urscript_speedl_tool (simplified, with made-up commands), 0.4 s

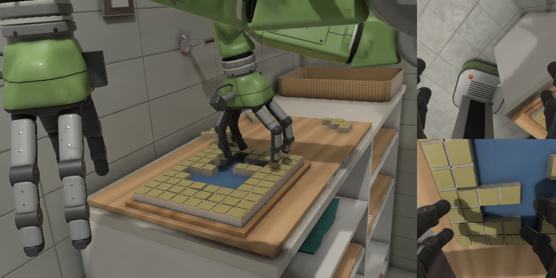R 73 257 697, 16 99 5, -78 10 62, 89, tips 18 -46 147, 18 58 147, -18 47 147, -18 -48 147. L -144 162 347, 0 100 0, -14 0 99, 126, tips 18 74 147, 18 -74 147, -18 -74 147, -18 74 147. Base. Camera 330, -2 31 95, 100 8 0

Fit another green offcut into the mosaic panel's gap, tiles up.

right: speedl(in_tool([-0.183, 0.108, -0.012, -0.12, 0.02, -0.46]), a=5)
right: rq_move(120)
right: set_thumb([0.000, 0.014, 0.000])
right: set_index([0.000, -0.035, 0.000])
right: set_middle([0.000, -0.037, 0.000])
right: set_ring([0.000, 0.035, 0.000])
left: speedl(in_tool([0.000, 0.000, 0.000, 0.00, 0.00, 0.00]), a=5)
left: rq_move(0)
left: set_thumb([0.000, 0.000, 0.000])
left: set_index([0.000, 0.000, 0.000])
left: set_middle([0.000, 0.000, 0.000])
left: set_ring([0.000, 0.000, 0.000])
set_base([0.000, 0.000, 0.000])
